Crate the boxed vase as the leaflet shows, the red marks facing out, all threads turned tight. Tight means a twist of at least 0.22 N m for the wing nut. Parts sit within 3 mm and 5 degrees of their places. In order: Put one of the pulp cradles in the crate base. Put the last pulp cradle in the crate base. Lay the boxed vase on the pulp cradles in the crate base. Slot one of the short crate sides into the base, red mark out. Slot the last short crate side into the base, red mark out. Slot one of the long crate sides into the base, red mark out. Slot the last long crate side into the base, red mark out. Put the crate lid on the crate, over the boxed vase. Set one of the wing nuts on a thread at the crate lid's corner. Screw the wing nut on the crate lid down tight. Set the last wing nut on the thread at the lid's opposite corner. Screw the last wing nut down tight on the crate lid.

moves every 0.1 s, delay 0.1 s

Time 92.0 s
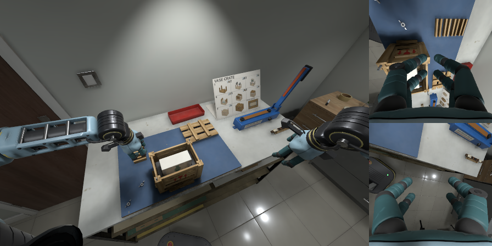C546 R595601312512593535576468557067t518458631i519541631m481542631r481459631e633555230 L452620328503595530462473588012t518514631i519486631m481486632r481514631e386558271

L458493520508499506500
L473495513
L487497505503499502500
L496499501
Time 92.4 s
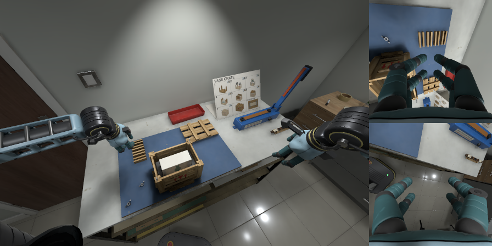C546 R595601312512593535575468557067t518458631i519541631m481542631r481459631e633555231 L441619333498593536463466586012t518514631i519486631m481486632r481514631e383557266

hold
hold
hold
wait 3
L501499499
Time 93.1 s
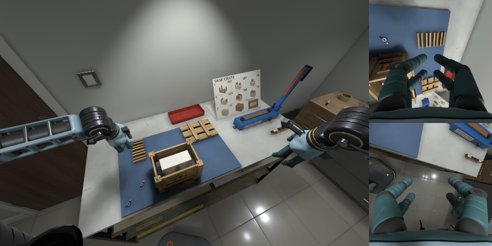C546 R595601312512593535575468557067t518458631i519541631m481542631r481459631e633555230 L440619333497593537462464585012t518514631i519486631m481486632r481514631e383557265

hold
hold
L500500499
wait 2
B500500503
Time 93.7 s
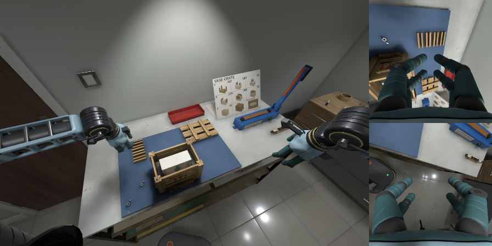C546 R595601312512593535576468557067t518458631i519541631m481542631r481459631e633555230 L441619333497593537462464585012t518514631i519486631m481486632r481514631e383557265

B500498510
B501496521
B501494533
B501492545
